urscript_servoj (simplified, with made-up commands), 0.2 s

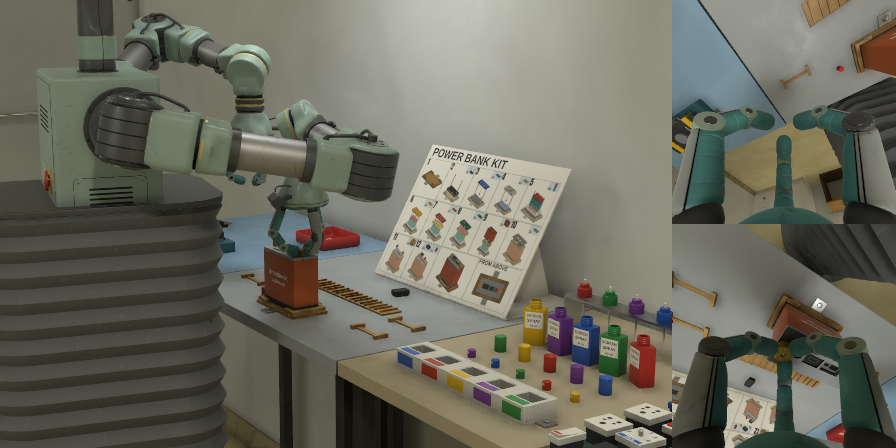R joints 79 16 -82 117 -141 124 137, 380 -10 113, 0 -1 -100, -18 98 -1, 14, tips 0 -16 132, 12 7 132, -13 8 132. L joints 128 59 -125 131 -104 92 -42, 363 287 199, 0 0 -100, 20 -98 0, 24, tips 0 20 133, 17 -10 133, -17 -10 133. Torso joints 352. Base. Camera -220 -1910 577, 32 92 -20, 94 -33 -1
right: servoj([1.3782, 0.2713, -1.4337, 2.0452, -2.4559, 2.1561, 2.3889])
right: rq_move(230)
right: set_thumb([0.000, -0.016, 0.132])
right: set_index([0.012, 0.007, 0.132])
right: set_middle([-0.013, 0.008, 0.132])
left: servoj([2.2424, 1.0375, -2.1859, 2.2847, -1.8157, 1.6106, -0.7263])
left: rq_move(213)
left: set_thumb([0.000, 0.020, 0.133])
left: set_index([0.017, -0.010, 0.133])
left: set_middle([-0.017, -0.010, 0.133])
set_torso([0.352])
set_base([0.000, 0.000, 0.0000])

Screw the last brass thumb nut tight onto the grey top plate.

right: servoj([1.3077, 0.2607, -1.3496, 2.0464, -2.5773, 2.2977, 2.8663])
right: rq_move(255)
right: set_thumb([0.000, -0.012, 0.130])
right: set_index([0.008, 0.005, 0.129])
right: set_middle([-0.008, 0.004, 0.129])
left: set_thumb([0.000, 0.020, 0.132])
left: set_index([0.017, -0.010, 0.132])
